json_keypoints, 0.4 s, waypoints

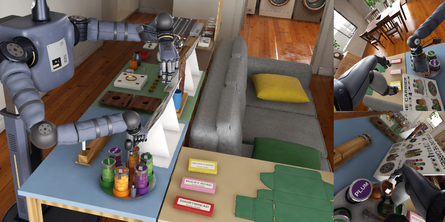R 490 -35 115, 0 0 -100, -15 99 0, 36, tips 16 11 124, 15 79 125, 7 45 63, -10 43 56, -22 42 51. L 561 75 415, 0 0 -100, -58 82 0, 66, tips 15 -6 124, 24 -87 125, 6 -88 125, -10 -40 66, -21 -39 60. Base. Camera 1057 -1274 1034, -29 83 -48, 93 36 7
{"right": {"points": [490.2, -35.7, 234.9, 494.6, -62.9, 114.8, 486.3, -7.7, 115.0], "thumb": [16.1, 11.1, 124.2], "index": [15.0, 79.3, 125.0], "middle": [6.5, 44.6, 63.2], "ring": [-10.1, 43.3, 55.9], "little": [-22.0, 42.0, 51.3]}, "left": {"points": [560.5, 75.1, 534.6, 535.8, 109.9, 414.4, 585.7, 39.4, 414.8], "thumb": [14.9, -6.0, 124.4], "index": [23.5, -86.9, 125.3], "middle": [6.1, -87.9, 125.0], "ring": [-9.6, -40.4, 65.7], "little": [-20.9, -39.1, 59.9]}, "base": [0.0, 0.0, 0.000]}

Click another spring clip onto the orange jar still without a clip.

{"right": {"points": [489.6, -36.7, 221.1, 492.5, -57.4, 101.2, 486.3, -16.8, 101.1], "thumb": [18.7, 49.6, 114.4], "index": [19.3, 44.2, 114.5], "middle": [6.6, 44.6, 63.1], "ring": [-10.2, 43.6, 55.5], "little": [-21.6, 42.0, 51.4]}, "left": {"points": [561.8, 75.3, 533.7, 536.9, 110.1, 413.6, 587.0, 39.6, 413.9], "thumb": [15.0, -6.1, 124.4], "index": [23.5, -87.1, 125.3], "ring": [-9.7, -39.9, 65.1], "little": [-20.6, -39.1, 60.1]}}
